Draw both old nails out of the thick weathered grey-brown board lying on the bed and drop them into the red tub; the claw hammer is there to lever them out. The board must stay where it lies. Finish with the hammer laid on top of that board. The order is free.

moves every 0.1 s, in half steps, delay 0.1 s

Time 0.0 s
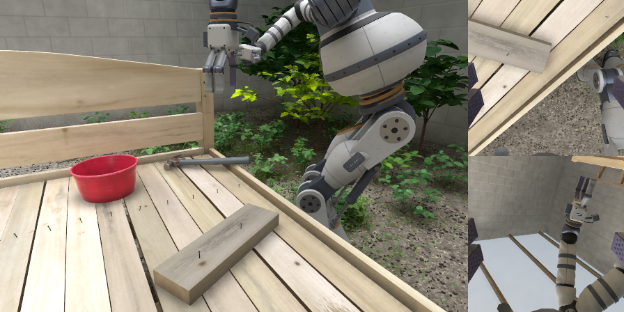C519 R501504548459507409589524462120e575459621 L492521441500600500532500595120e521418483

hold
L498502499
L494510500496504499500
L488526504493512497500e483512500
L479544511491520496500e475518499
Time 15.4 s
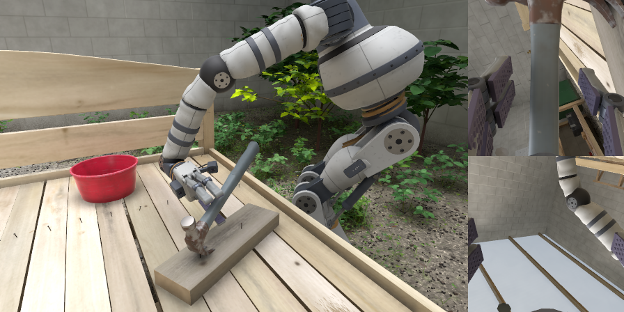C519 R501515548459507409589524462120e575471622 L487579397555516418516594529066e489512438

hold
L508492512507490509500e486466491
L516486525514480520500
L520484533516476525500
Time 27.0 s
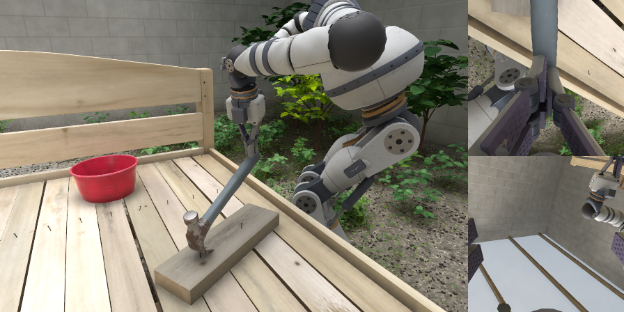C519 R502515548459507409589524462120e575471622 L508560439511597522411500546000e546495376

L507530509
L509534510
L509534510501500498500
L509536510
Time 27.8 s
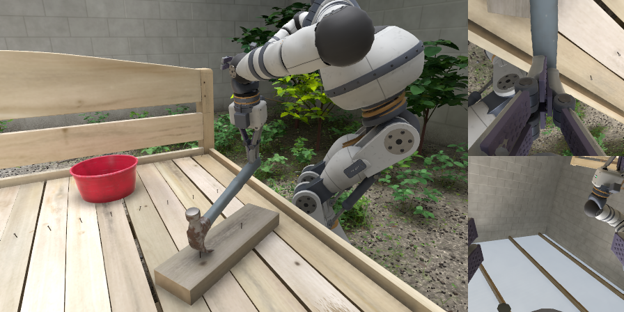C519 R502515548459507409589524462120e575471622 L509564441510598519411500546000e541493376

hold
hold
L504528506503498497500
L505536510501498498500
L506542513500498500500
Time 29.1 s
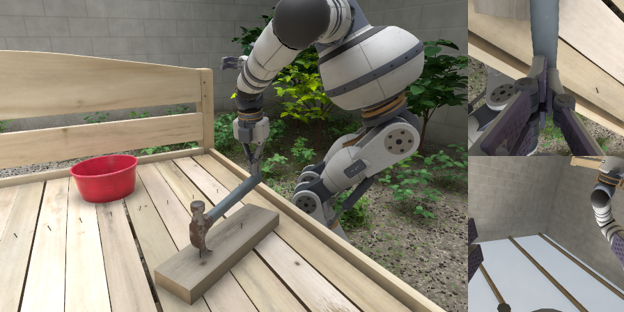C519 R501515548459507409589524462120e575471622 L511576445508599514411500545000e524486381

hold
hold
L502522501500498500500
L503532503496498500500
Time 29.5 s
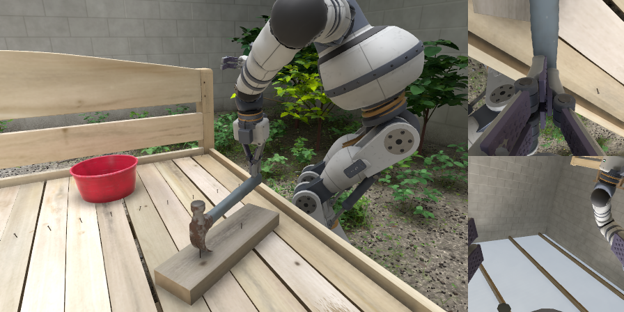C519 R502515548459507409589524462120e575471622 L511576445507599514411500545000e523485382

L503538503493500502500
L503538503495500502500
L503528503494500504500
L502524505494500504500
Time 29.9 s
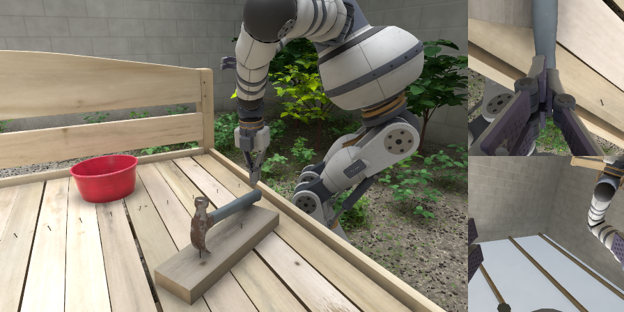C519 R501515548459507409589524462120e575471622 L512584446505599509411501545000e510483389

L501516503
hold
hold
hold
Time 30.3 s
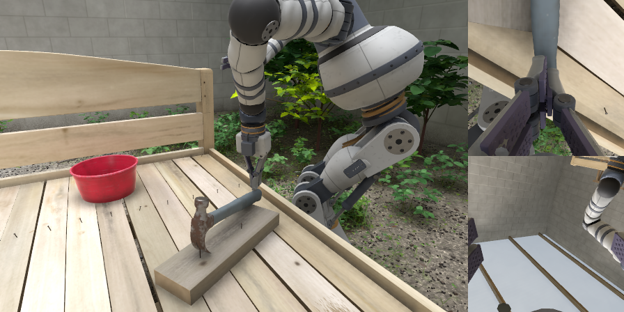C519 R501515548459507409589524462120e575471622 L512586446504600507411500545000e507484392

hold
L500496500500500500540
L500492500500500500540
L502494501500500500540
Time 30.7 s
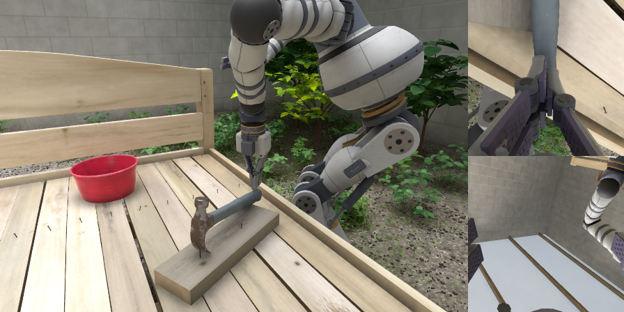C519 R501515548459507409589524462120e575471622 L512585446504600507411500545000e508484391

L500504500497500501540
L500530500487500506540
L504556501479500509539
L505562504477500510500
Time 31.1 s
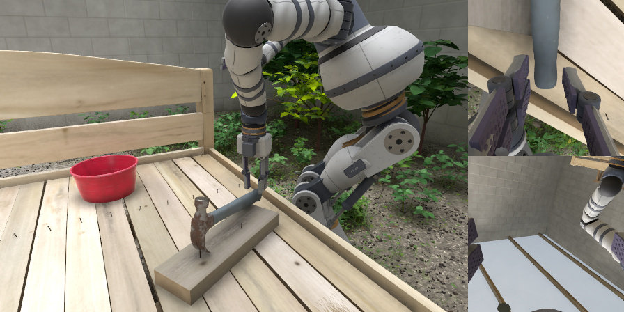C519 R501515548459507409589524462120e575471622 L512591446500600499411501545048e500488399

L504550506479500511500
L504534506486500510500
L503520503493500506500
hold
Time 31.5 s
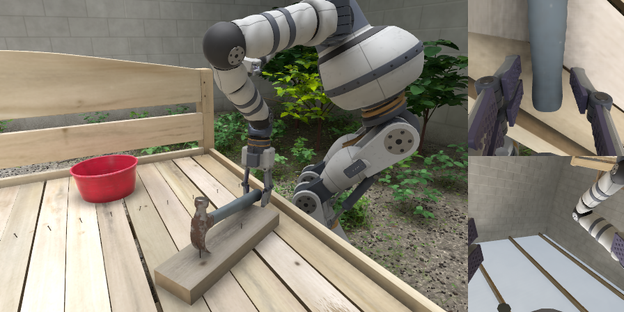C519 R501515548459507409589524462120e575471622 L513599447494599488410500545048e493497410

hold
hold
L502500501500500500460
L500500500500500500460
L500500500500500500460
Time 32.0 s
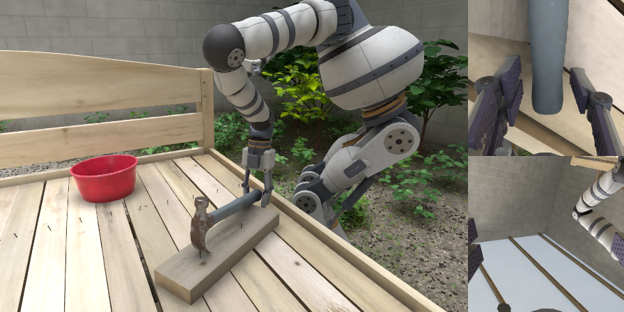C519 R501515548459507409589524462120e575471622 L513600447493599488410500545048e493497410

hold
L500500500500500500467
hold
hold
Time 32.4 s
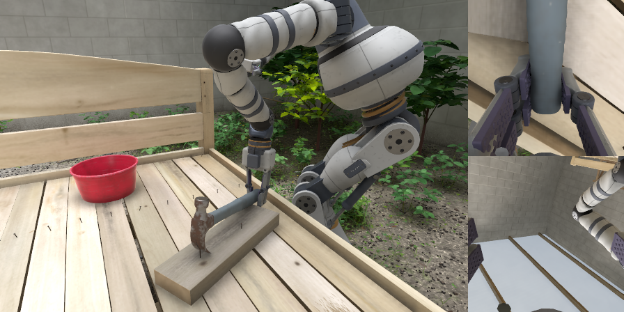C519 R501515548459507409589524462120e575471622 L513599447493599488410500545024e493497410

hold
hold
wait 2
L501480498506500496500
L501458496514500492500
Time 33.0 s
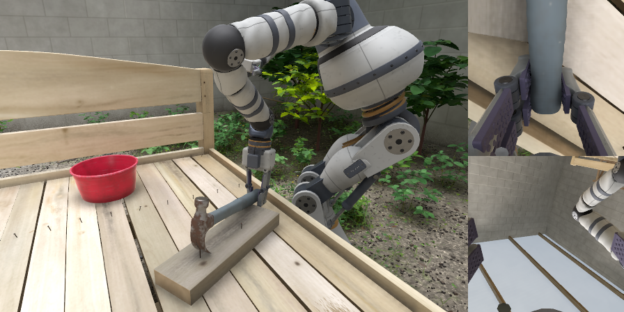C519 R501515548459507409589524462120e575471622 L513598447495599490411500545024e494495408

L498434495522498487500
L492420493527496485500
L486416491526494487500e612452397
L485422488524494488500e647508400
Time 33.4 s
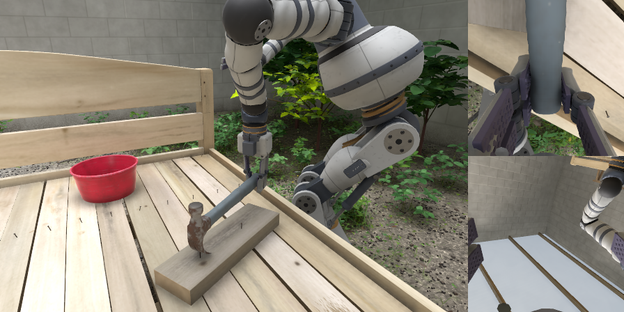C519 R501515548459507409589524462120e575471622 L511583446504599509410500544024e511482389

L485422488524496488500e674564418
L484416479523496490500e664582451
L480414469518496492500
L476418457507496494500
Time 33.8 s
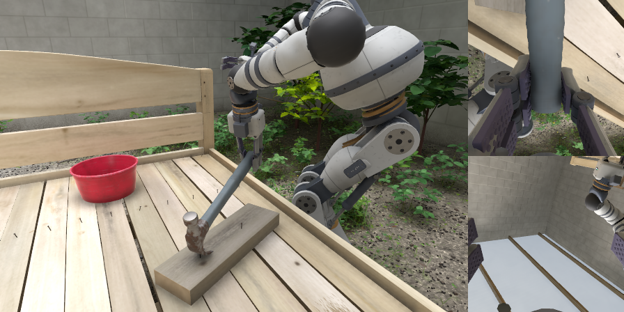C519 R501515548460507409589524462120e575471622 L508565442511596527409499542024e544496376

L470420450496496499500
L464422442486496503500e508486495
L462426432478496507500
L460432425470496510500
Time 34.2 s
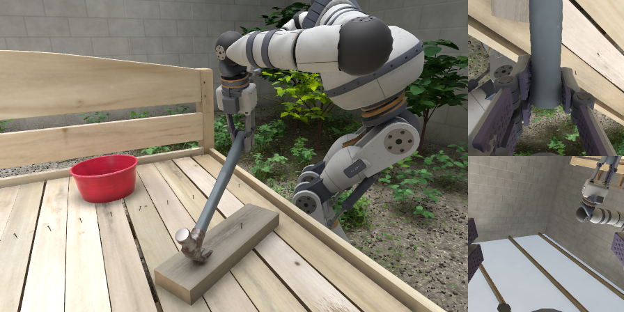C519 R501515548459507409589524462120e575471622 L501548430509597522408500539025e549496376

L458436418465496513500e486474497
L459438412461496513500
L466450425466496511500
L480474458
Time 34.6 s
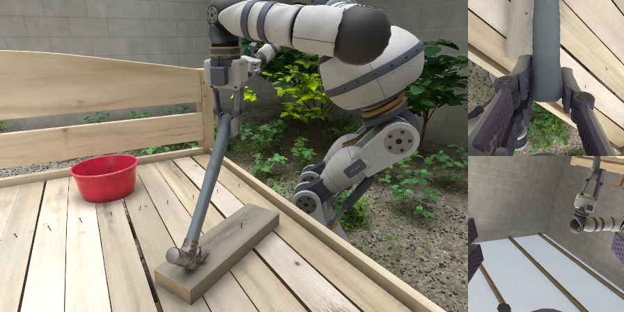C519 R501515548459507409589524462120e575471622 L493536414500600501407500536024e547492375

L492492486490500503500
hold
hold
hold
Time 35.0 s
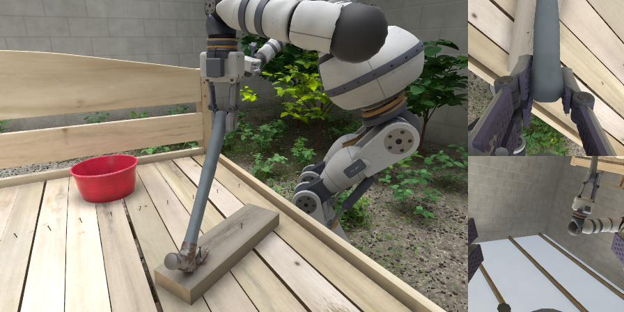C519 R501515548459507409589524462120e575471622 L492535413499600497407500536024e546492375

Le503486497
Le504468495
Le504462495
Le501466496
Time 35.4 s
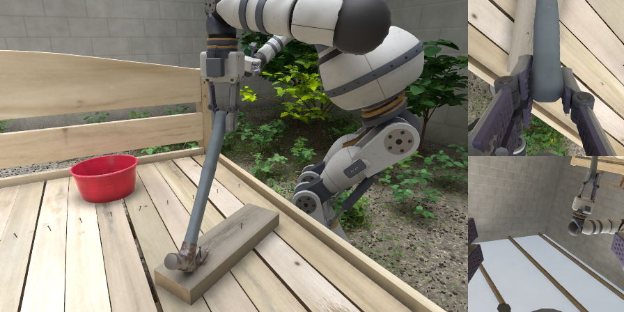C519 R501515548459507409589524462120e575471622 L492535413499600497407500536024e547487375

Re498500499 Le501466498
Le502466501
Le502466501
Le504466500
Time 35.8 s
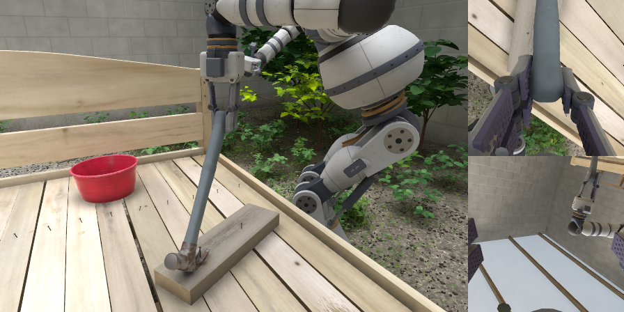C519 R501515548459507409589524462120e575471622 L492535413499600497407500536024e547480374

Le501464503
Le501464503
Le500462504
Le500458506
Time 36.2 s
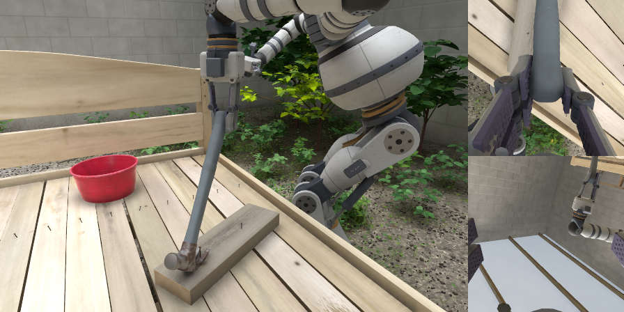C519 R501515548459507409589524462120e575471622 L492535413499600497407500536024e547472375

Le499456508
L500494500503500499500
L498484499508498497500
L491474484515498495500
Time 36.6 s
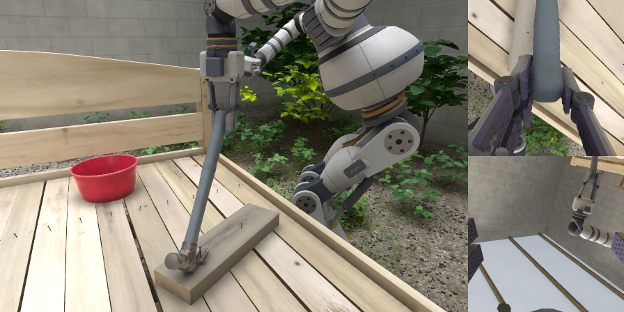C519 R501515548459507409589524462120e575471622 L492534413500600501407500536024e548467376

L483468459517498494500e513492501
L475466435522500493500
L470466420524500492500
L468470415527500491500
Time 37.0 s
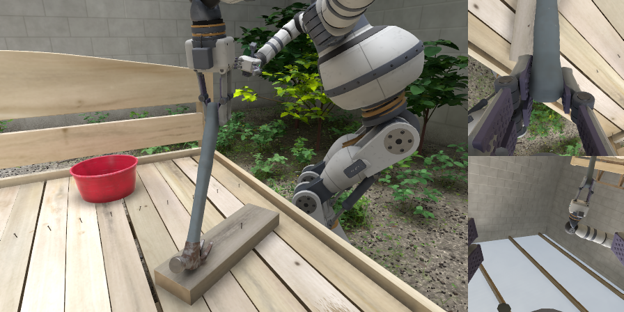C519 R501515548459507409589524462120e575471622 L487527401507598519406500535024e549467376

L467474413525500490500
L467480417524502492500
L470484422523500491500
L478490440517500494500
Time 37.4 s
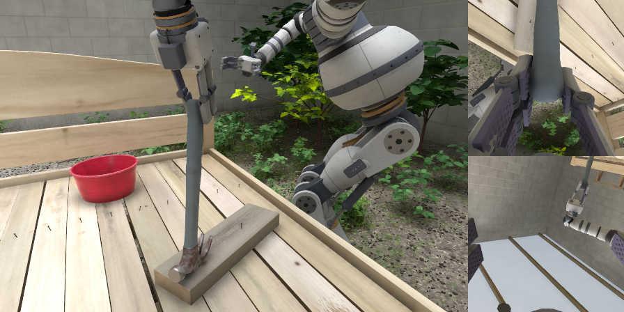C519 R501515548459507409589524462120e575471622 L480522383516590540407501536024e537474377

L482494457511500498500
L487494467507500498500
L491498477505500498500
Le487504506
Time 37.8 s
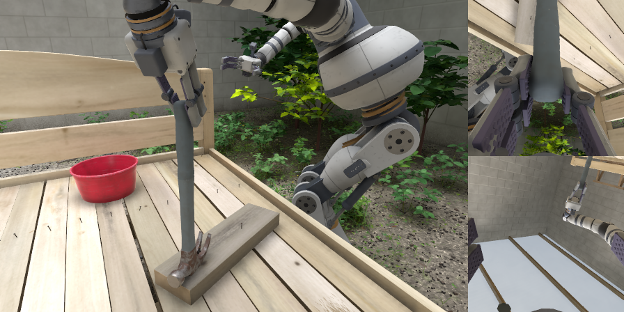C519 R501515548459507409589524462120e575471622 L478521376518586548406500535024e527479380

hold
hold
hold
L502498505e509490499
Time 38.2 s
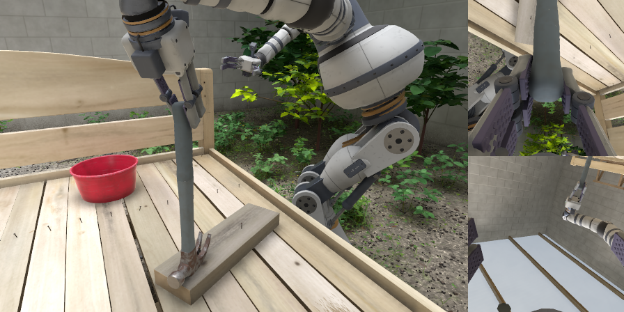C519 R501515548459507409589524462120e575471622 L478521376519586548407500536024e526479380

L503500510
L503500510500500500500
L502502505
hold
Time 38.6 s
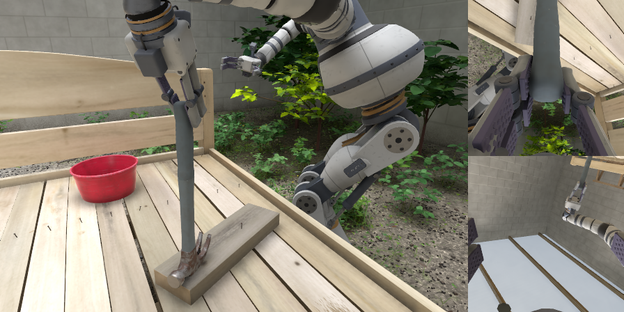C519 R501515548459507409589524462120e574470622 L478522377518587546407501536024e529477379

hold
hold
L500498500
L500494500500498500500
L503494508498494499500
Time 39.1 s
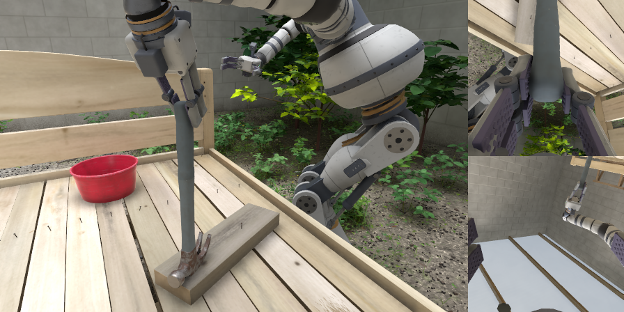C519 R501515548459507409589524462120e574470622 L478521377518586547406501535024e529477379

L506494513498492499500
L507494509500494500500
hold
L502498501
